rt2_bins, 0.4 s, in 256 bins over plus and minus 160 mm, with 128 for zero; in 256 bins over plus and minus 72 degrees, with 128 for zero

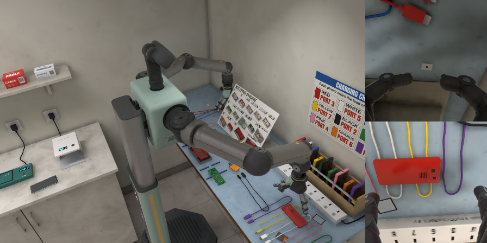R 455 -523 927, 0 1 -100, 0 100 1, 126, tips 0 -76 145, 23 103 129, 0 74 147, -23 103 129. L 652 323 902, -1 -12 -99, 100 -3 -1, 32, tips 0 26 129, 23 -103 129, 0 -24 130, -23 -103 129. Base. Camera -286 -1141 2066, 29 75 -59, 90 -43 -10

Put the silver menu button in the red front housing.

0 128 128 128 128 128 128 0 128 128 128 128 128 128 128 128 128 128 128 128 129 114 112 131 128 126 207 128 126 128 128 128 128 128 129 128 128 128 128 128 128 128
